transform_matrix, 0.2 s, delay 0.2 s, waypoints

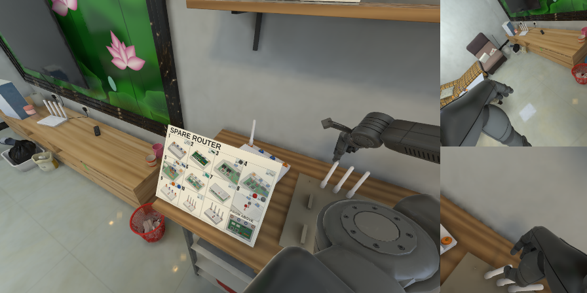R 158 -693 187, 3 -4 -100, 37 -93 5, 13, tips 15 27 124, 15 66 126, 6 43 74, -10 40 66, -21 39 60. L 295 418 426, 0 0 -100, -98 -17 0, 96, tips 15 12 123, 21 -106 124, 4 -106 125, -13 -107 122, -28 -104 102. Base. Head -39 40. Camera 63 -54 640, 58 -48 -66, -63 -77 1
right matrix: 0.931 0.365 0.025 0.158 0.366 -0.930 -0.039 -0.693 0.009 0.046 -0.999 0.187; gripper: 0.013; thumb: 0.015 0.027 0.124; index: 0.015 0.066 0.126; middle: 0.006 0.043 0.074; ring: -0.010 0.040 0.066; little: -0.021 0.039 0.060
left matrix: 0.174 -0.985 0.004 0.295 -0.985 -0.174 -0.002 0.418 0.002 -0.003 -1.000 0.426; gripper: 0.096; thumb: 0.015 0.012 0.123; index: 0.021 -0.106 0.124; middle: 0.004 -0.106 0.125; ring: -0.013 -0.107 0.122; little: -0.028 -0.104 0.102
base: 0.000 0.000 0.000
head: -0.686 0.700

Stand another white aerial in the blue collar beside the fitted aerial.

right matrix: 0.931 0.365 0.022 0.146 0.366 -0.930 -0.039 -0.698 0.006 0.044 -0.999 0.186; gripper: 0.011; thumb: 0.015 0.027 0.125; middle: 0.007 0.043 0.074
left matrix: 0.171 -0.985 0.006 0.295 -0.985 -0.171 -0.003 0.417 0.004 -0.006 -1.000 0.426
